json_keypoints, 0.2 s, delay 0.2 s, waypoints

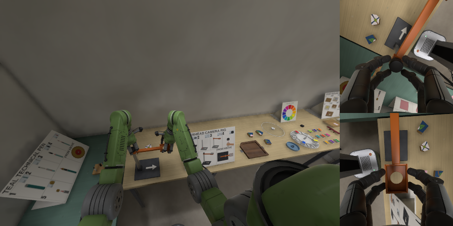R 525 -125 268, 4 26 -97, 99 -16 0, 46, tips 18 -31 146, 18 31 147, -18 32 147, -18 -31 146. L 556 74 296, 0 0 -100, -95 -33 0, 23, tips 19 19 146, 18 -20 146, -18 -19 146, -18 19 147. Base. Camera 116 -26 910, 73 -23 -64, -30 -95 0
{"right": {"points": [520.6, -155.9, 383.6, 492.6, -119.9, 267.8, 557.7, -130.6, 267.6], "thumb": [18.5, -30.7, 146.3], "index": [18.4, 31.3, 146.6], "middle": [-18.4, 31.7, 146.9], "ring": [-18.4, -30.5, 146.2]}, "left": {"points": [555.8, 74.1, 415.6, 535.6, 66.9, 295.6, 576.2, 80.9, 295.6], "thumb": [18.7, 19.4, 146.4], "index": [18.4, -19.6, 146.4], "middle": [-18.4, -19.1, 146.3], "ring": [-18.4, 19.0, 146.9]}, "base": [0.0, 0.0, 0.000]}

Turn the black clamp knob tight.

{"right": {"points": [520.6, -157.5, 383.4, 499.6, -121.1, 268.1, 550.7, -129.5, 267.8], "thumb": [18.5, -20.9, 143.9], "index": [18.4, 16.9, 142.9], "middle": [-18.4, 18.4, 144.4], "ring": [-18.4, -16.8, 143.2]}, "left": {"points": [555.9, 73.9, 415.0, 539.2, 68.4, 295.1, 572.1, 79.6, 295.0], "thumb": [18.7, 15.4, 146.4], "index": [18.4, -14.6, 146.4], "middle": [-18.4, -15.1, 146.3], "ring": [-18.4, 13.0, 146.9]}, "base": [0.2, -0.3, 0.000]}
